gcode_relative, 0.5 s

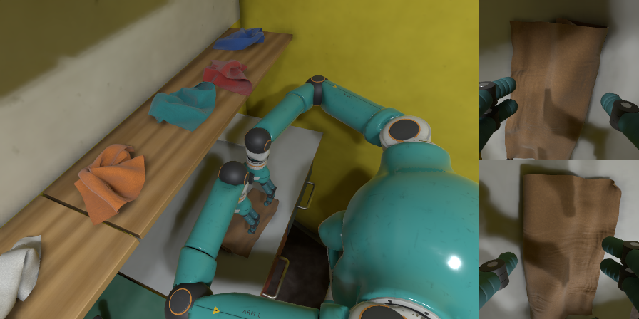R 423 -127 901, 6 6 -100, -100 0 -6, 79, tips 0 -48 146, 12 47 147, -12 47 147. L 431 -14 901, 7 -5 -100, 100 1 7, 79, tips 0 49 145, 12 -48 147, -12 -48 147. Base. Camera 173 393 1659, 34 -61 -71, -91 -42 -7

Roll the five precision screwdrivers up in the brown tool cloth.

T1 G91 G1 X20.8 Y1.5 Z-1.4 A-0.6 B-0.9 C0.0 S79.1
T2 G91 G1 X21.6 Y2.1 Z-1.2 A0.4 B-0.8 C-0.2 S79.4
